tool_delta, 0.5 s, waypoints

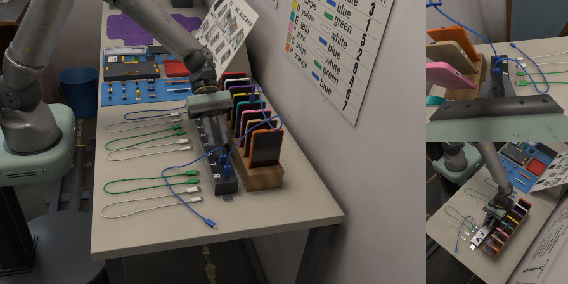R 32 540 750, 25 63 -74, -96 5 -28, 23. Base. Camera 621, 2 59 81, 100 -4 0

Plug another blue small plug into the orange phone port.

R525539417496495526500 B500500500
